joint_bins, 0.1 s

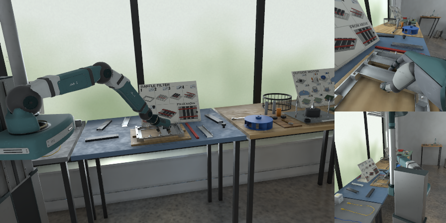R joints -54 75 67 -11 55, 474 639 32, -18 60 -78, 97 23 -4, 28, tips 15 17 124, 15 74 125, 7 45 62. Torso joints 767. Base. Camera 656 -836 573, -10 96 -27, 99 8 -6

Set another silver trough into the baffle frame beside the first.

128 125 130 129 128 79 128 129 128 128 128 128 128 128 128 128 128 128 128
